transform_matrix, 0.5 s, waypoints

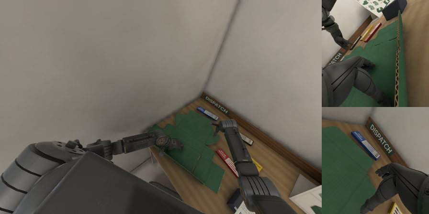R 609 -184 68, -14 3 -99, 96 -23 -14, 81, tips 12 -10 103, 17 89 104, 3 90 105, -10 90 102, -24 88 86. L 392 47 13, -1 -4 -100, -45 89 -3, 81, tips 12 11 103, 18 -89 104, 3 -90 105, -11 -90 102, -24 -88 86. Base. Head 24 49. Camera 122 32 758, 59 26 -76, 40 -92 0
right matrix: 0.231 0.963 -0.139 0.609 0.973 -0.229 0.032 -0.184 -0.001 -0.143 -0.990 0.068; gripper: 0.081; thumb: 0.012 -0.010 0.103; index: 0.017 0.089 0.104; middle: 0.003 0.090 0.105; ring: -0.010 0.090 0.102; little: -0.024 0.088 0.086
left matrix: -0.893 -0.449 -0.007 0.392 -0.449 0.893 -0.042 0.047 0.025 -0.034 -0.999 0.013; gripper: 0.081; thumb: 0.012 0.011 0.103; index: 0.018 -0.089 0.104; middle: 0.003 -0.090 0.105; ring: -0.011 -0.090 0.102; little: -0.024 -0.088 0.086
base: 0.000 0.000 0.000
head: 0.411 0.864

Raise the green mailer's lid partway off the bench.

right matrix: 0.231 0.941 -0.246 0.612 0.973 -0.224 0.057 -0.185 -0.002 -0.252 -0.968 0.024; index: 0.018 0.089 0.105; middle: 0.003 0.089 0.105; little: -0.023 0.087 0.086
left matrix: -0.899 -0.438 -0.025 0.391 -0.437 0.899 -0.033 0.047 0.037 -0.018 -0.999 0.008; thumb: 0.014 0.009 0.103; middle: 0.003 -0.090 0.106
